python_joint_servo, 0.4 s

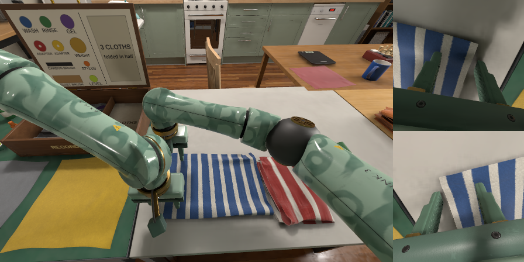R joints 91 -5 -82 70 112 -118 -66, 523 77 782, -1 -4 -100, 0 -100 4, 47. L joints 128 20 -126 131 103 -62 124, 375 80 783, 1 -4 -100, -1 100 -4, 47. Torso joints 184. Base. Head 0 46. Camera 220 0 1216, 70 0 -72, 0 -100 0
right.servo_j([1.586, -0.096, -1.434, 1.222, 1.952, -2.054, -1.159])
right.gripper.move(0.047)
left.servo_j([2.233, 0.340, -2.207, 2.285, 1.793, -1.081, 2.161])
left.gripper.move(0.047)
torso.move(0.184)
base.move(0.000, 0.000, 0.000)
head.move(0.000, 0.800)

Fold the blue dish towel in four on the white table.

right.servo_j([1.576, -0.096, -1.437, 1.220, 1.937, -2.046, -1.166])
left.servo_j([2.218, 0.337, -2.215, 2.280, 1.771, -1.077, 2.169])
